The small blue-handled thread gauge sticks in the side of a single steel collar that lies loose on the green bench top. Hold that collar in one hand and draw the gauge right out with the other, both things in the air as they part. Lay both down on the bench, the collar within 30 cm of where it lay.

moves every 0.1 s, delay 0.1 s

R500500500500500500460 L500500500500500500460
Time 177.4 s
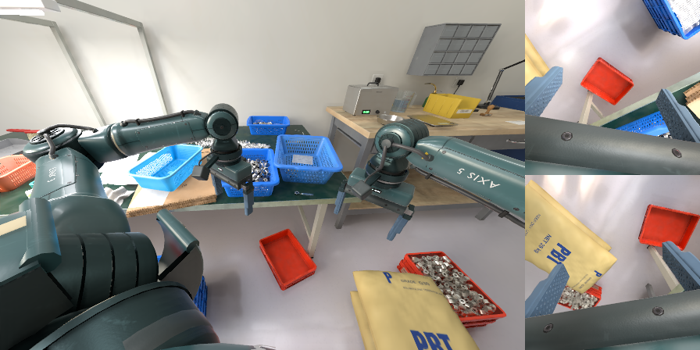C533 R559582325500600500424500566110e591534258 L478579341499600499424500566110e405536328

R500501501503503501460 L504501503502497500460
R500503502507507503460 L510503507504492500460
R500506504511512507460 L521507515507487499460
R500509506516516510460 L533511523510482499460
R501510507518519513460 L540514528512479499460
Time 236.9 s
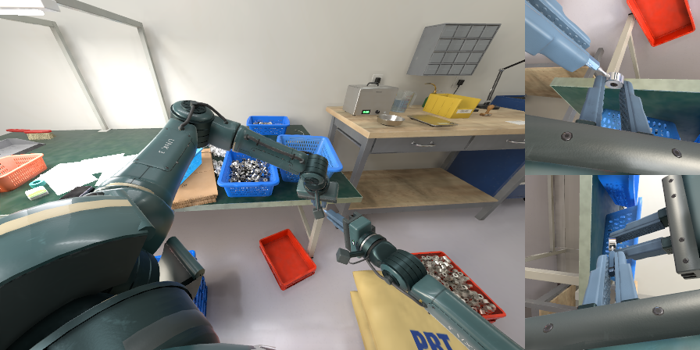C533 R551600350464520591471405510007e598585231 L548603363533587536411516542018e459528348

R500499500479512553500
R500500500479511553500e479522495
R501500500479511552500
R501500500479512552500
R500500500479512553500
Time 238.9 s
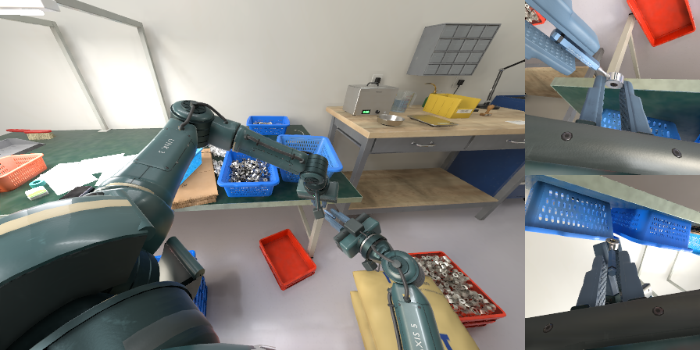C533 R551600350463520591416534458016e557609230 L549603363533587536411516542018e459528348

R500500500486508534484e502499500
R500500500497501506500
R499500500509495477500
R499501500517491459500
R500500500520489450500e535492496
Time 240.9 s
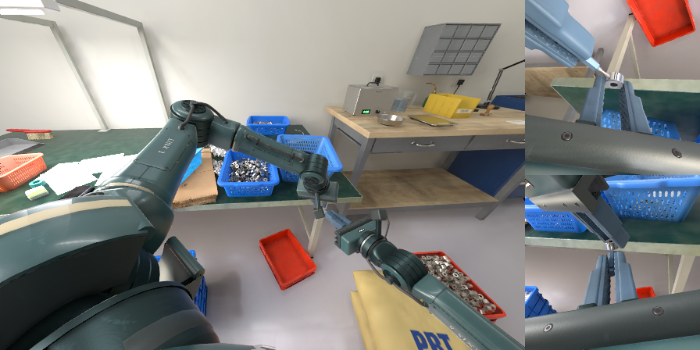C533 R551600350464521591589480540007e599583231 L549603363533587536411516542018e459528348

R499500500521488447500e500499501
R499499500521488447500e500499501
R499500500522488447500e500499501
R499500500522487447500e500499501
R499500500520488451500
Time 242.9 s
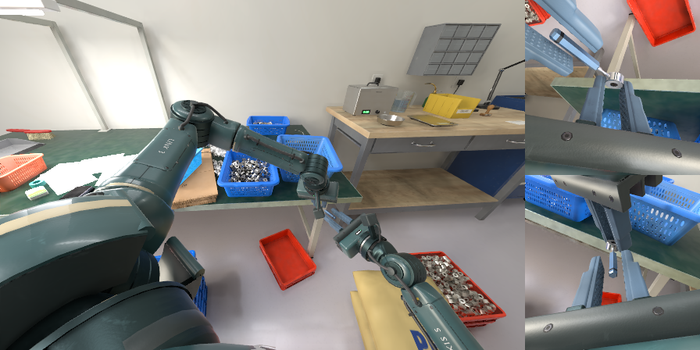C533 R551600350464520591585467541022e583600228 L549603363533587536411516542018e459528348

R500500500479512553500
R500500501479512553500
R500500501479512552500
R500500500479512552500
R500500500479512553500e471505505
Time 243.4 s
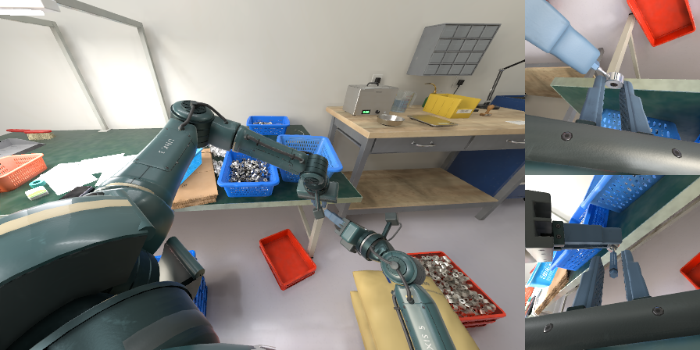C533 R551600350464521591572568513022e564608229 L549603363533587536411516542018e459528348

R499500500479512553500e486502503
R500500500478512553500e500500500
R500499500478511553500e501499500
R500499500479511553500e501500500
R500500500479512553500e499500500
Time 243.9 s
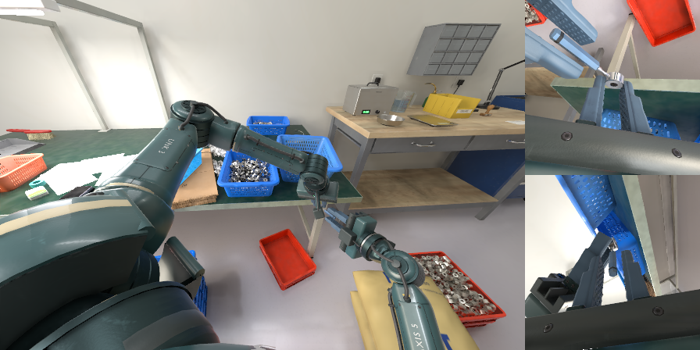C533 R551600350464521591488596473022e557609230 L549603363533587536411516542018e459528348

R500500500478512553494e498500500
R500500500478512553500e500500500
R500500500479512552500e500500500
R500500500482510546500e501500500
R500500500487507534484e504500500
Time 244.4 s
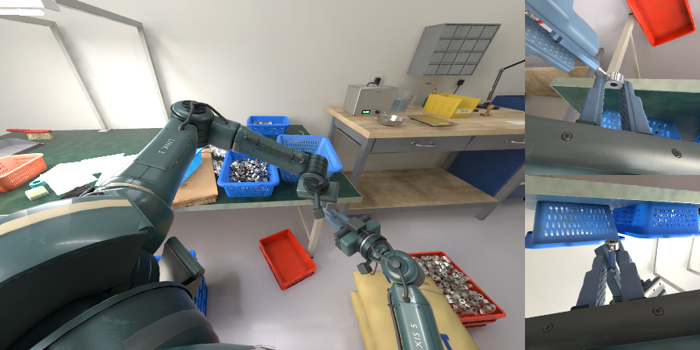C533 R551600350464521591409514461016e557609230 L549603363533587536411516542018e459528348

R500500500497501506500
R499500500509495477500
R499500500517491459500e529494495
R500501500520489450500
R500501500521488447500
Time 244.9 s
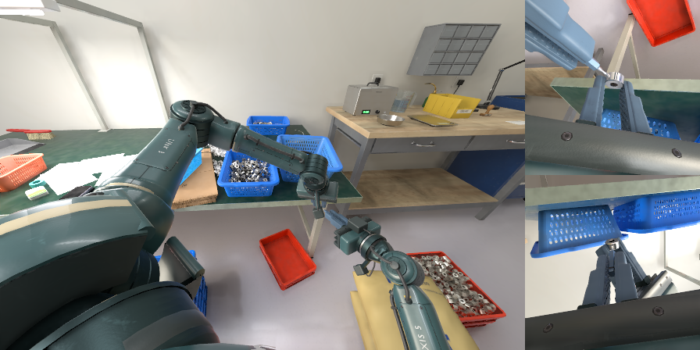C533 R551600350464520591408510462007e565608229 L548603363533588536411516542018e459528348

R500501500521488447500
R500500500521489447500e533484500
R500500500521489447500
R501500500521488447500
R501500500521488447500
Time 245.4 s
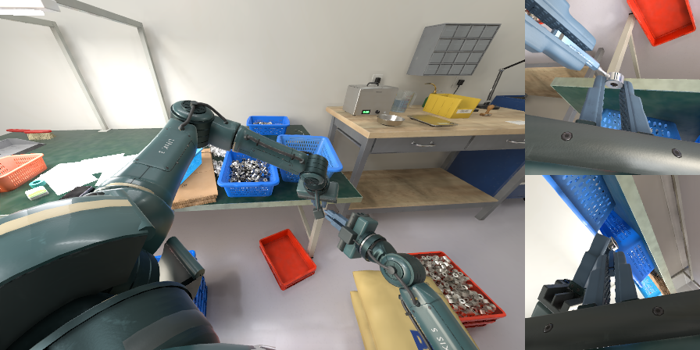C533 R551600350464520591485595473007e583600228 L549603363533587536411516542018e459528348

R500500500521489447500e526476505
R500500501521489447500
R500500501521488447500
R500500500522488447500
R500500500522488448500
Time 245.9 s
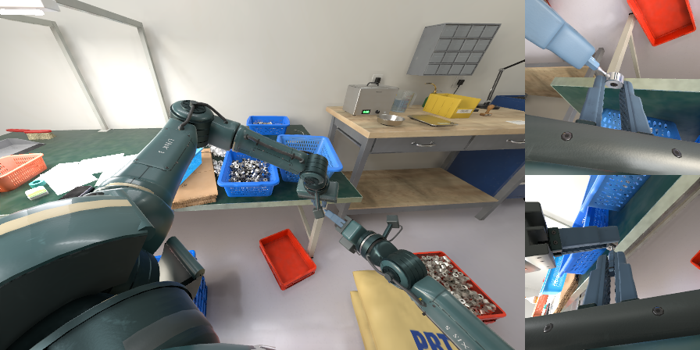C533 R551600350464521591577562516007e596587231 L549603363533587536411516542018e459528348

R500499500521488448500e504493502
R500499500521488448500e500500500
R499500500522488447500e499501500
R499500501522488447500e499500500
R499500500522488447500e500500501
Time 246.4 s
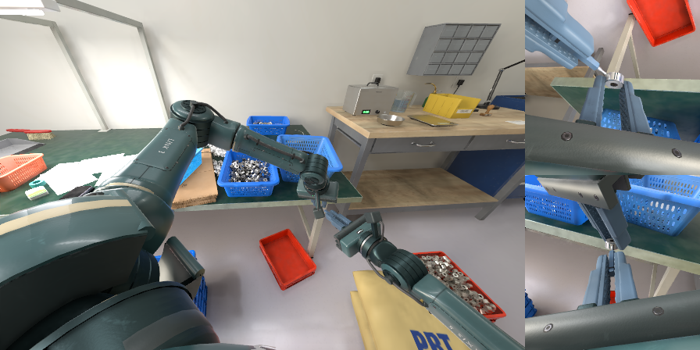C533 R551600350464521591586470541007e599584231 L549603363533587536411516542018e459527348

R499500500522488447500e501498501
R499499500521488447500e501498501
R499499500521487447500e501498501
R498500500520488451500e500499501
R498500500512493470500
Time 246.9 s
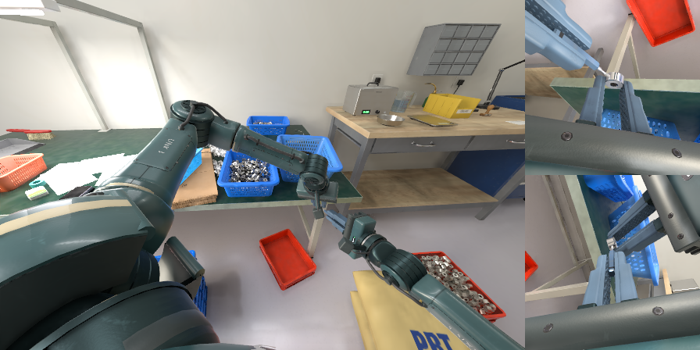C533 R551600350464521591494402520007e599584231 L548603363533588536411516542018e459528348

R498501500504497490500
R499501500
hold
R499500500498500504515
R499500500491505523500
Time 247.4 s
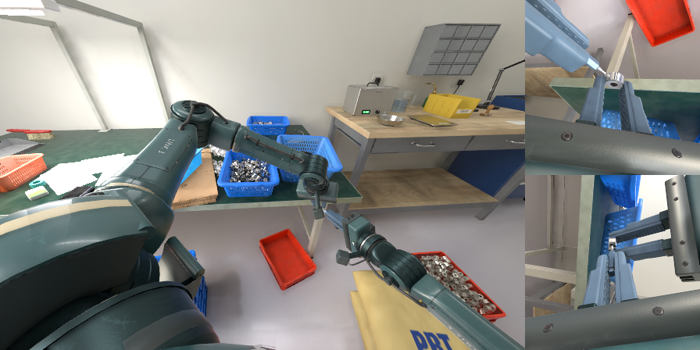C533 R551600350464520591467406508007e599583232 L548603363532588536411516542018e459528348

R501500500482510544500
R501501499479511552500
R500500500479512553500
R500500500478512553500
R500500500479512553500
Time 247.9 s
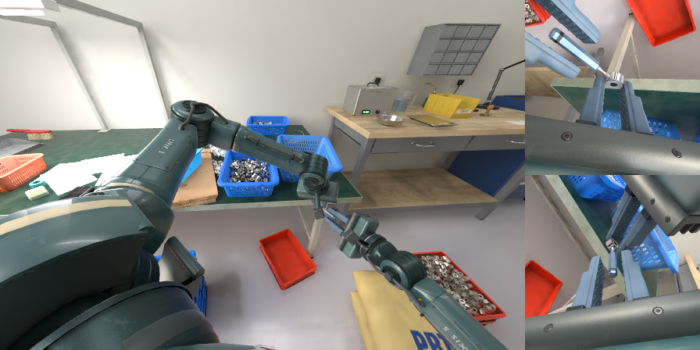C533 R551600350464521591542416535022e593592229 L549603363533587536411516542018e459528348

R500500500479512553500
R500500500479512552500
R500500500479512552500
R500500500479512553500
R500500501479512553500
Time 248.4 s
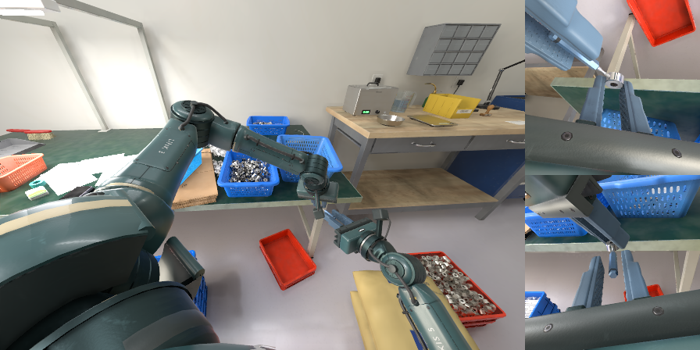C533 R551600350464521591593509535022e575604228 L549603363533587536411516542018e459528348

R500500501479512552500
R500500500479512552500
R500500500479512553500e473505505
R500499500478512553500e488502503
R500500500478511553500e496500501
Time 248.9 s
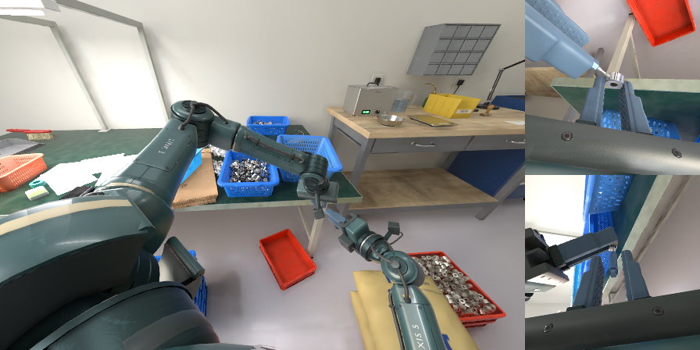C533 R551600350464521591549587500022e558609230 L549603363533587536411516542018e459528348

R500499500479512553500e500499500
R500500500479512553500e503500499
R500500500479512553500e501500500
R500500501478512553494e499500501
R500499500478511553500e500500501
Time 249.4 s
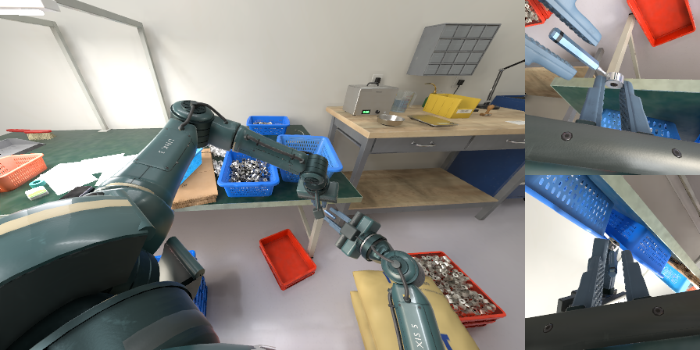C533 R551600350464521591441571461022e557609230 L548603363533587536411516542018e459528348

R500500500479511552500e500500500
R500500500482510546500e501500499
R500500500486508534484e499500500
R500500500497501506500
R499500500509495477500
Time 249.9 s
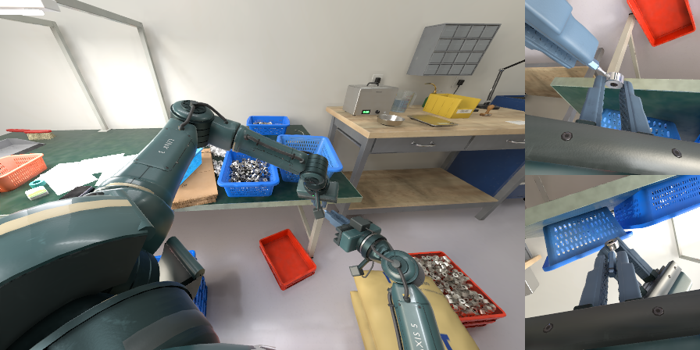C533 R551600350464520591407490465012e557609230 L549603363533587536411516542018e459528348

R500500500517491459500
R500500500520489450500
R500500500521488447500
R500500500521488447500e536487497
R500500500521488447500
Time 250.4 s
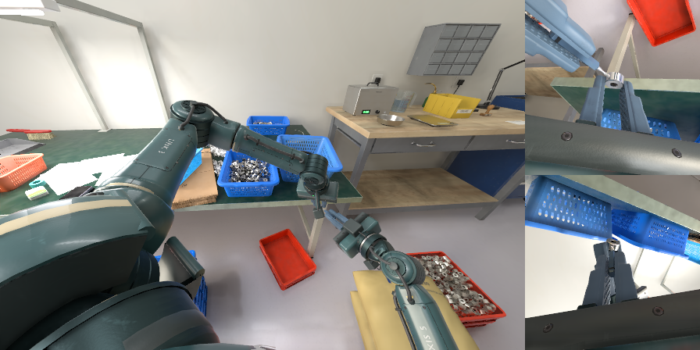C533 R551600350464521591431560459007e570607228 L549603363533587536411516542018e459528348

R501500500521488447500
R500500500521488447500
R500500500522488447500e530477503
R501500500522488447500
R501500500521489447500e525475505
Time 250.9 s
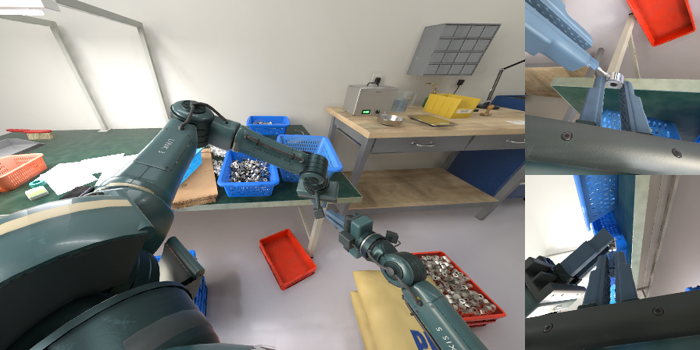C533 R551600350464521591527596489007e588596228 L549603363533587536411516542018e459528348

R500500500521489447500
R500500500521488448500
R500500500521488448500
R500500500521488447500e505491503
R500499500521488447500e502497501
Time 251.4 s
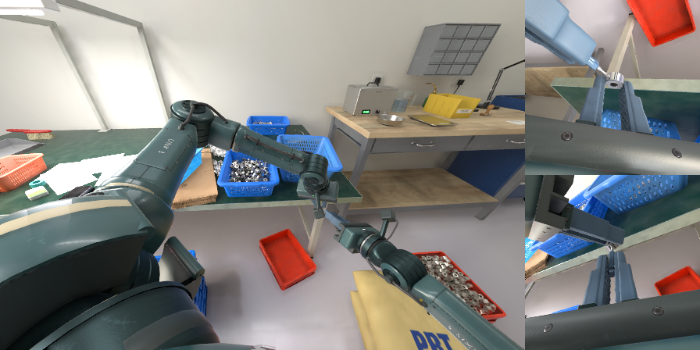C533 R551600350464521591590534528007e598584231 L549603363533587536411516542018e459528348

R500500500522488448500e501499500
R500500500522488448500e500500500
R500499500521488447500e500500500
R500500500521488447500e500500500
R499500500522488447500e500500500
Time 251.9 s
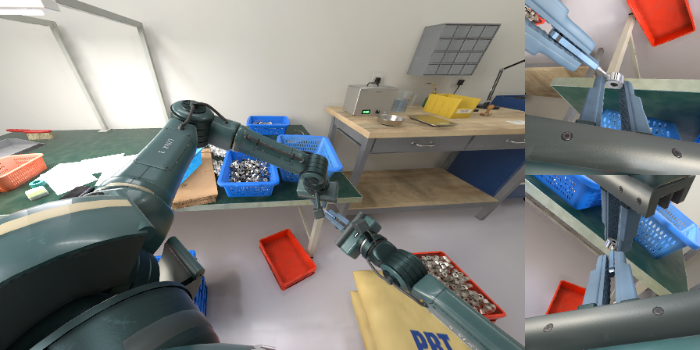C533 R551600350464521591553425538007e599583232 L549603363533587536411516542018e459528348

R499500500522488447500e500500500
R499500500520489451500e501499500
R500500500512493470500
R500500500504497489500
hold
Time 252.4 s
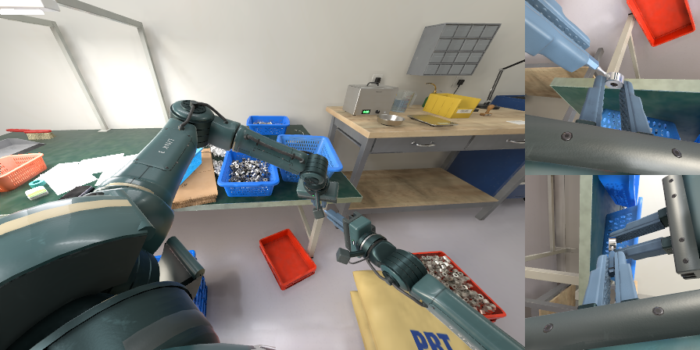C533 R551600350464520591468406509007e599583232 L548603363533588536411516542018e459528348

hold
R499500499491505523515
R499500499482510546500
R500500500479512553500
R501500500478512553500
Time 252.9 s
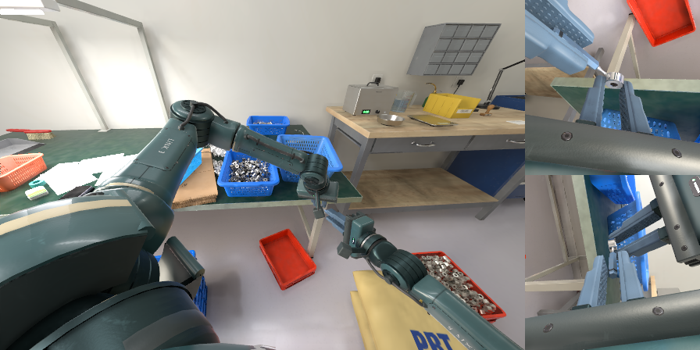C533 R551600350464520591491402518015e597586231 L549603363533587536411516542018e459528348

R500500500479512553500
R500500500479512553500
R500500500479512553500
R500500501479512552500
R500500501479512552500
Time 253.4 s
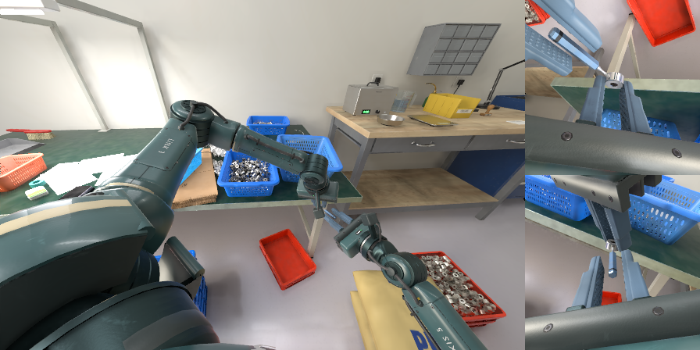C533 R551600350464521591585467541022e584600228 L549603363533587536411516542018e459528348

R500500500479512553500
R500500500479512553500
R499500500479512552500
R499500500479512552500
R500499500479512553500e473504505
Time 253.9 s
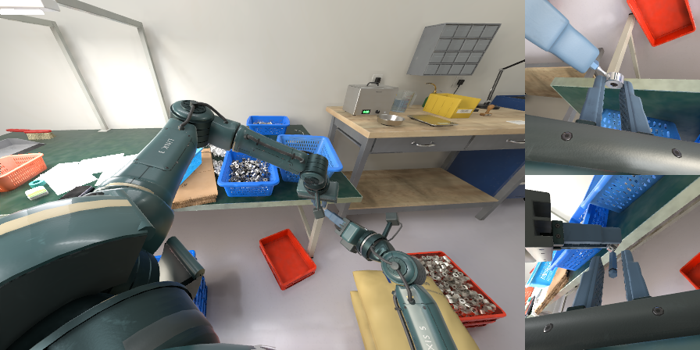C533 R551600350464521591572568513022e565608229 L549603363533587536411516542018e459528348

R500499500479512553500e484501504
R500500500478512553500e495500501
R500500501478511553500e498500501
R500500501479511553500e500500501
R500500500479512553500e503500499
